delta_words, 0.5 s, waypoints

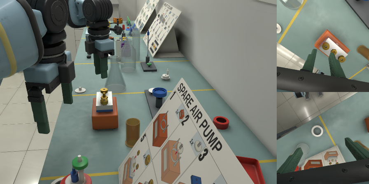R -171 287 469, 0 100 0, 15 0 99, 110. L -122 332 801, 0 100 0, 57 0 -82, 32. Base. Camera 494, 1 45 89, 100 -2 0

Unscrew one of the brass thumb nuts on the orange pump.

L right 4 down 6 near 11 cw 38
